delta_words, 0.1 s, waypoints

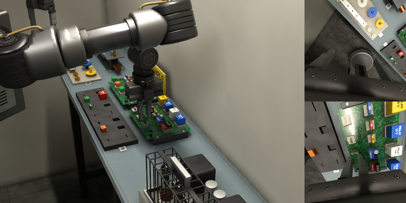R -38 705 1205, 0 100 0, 93 0 36, 15. L -432 534 1611, 0 100 0, 79 0 -61, 110. Base. Camera 1619, -1 48 88, 100 2 0

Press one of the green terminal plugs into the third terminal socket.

R left 1 down 11 near 1 ccw 1 close 15 L left 1 B500500500
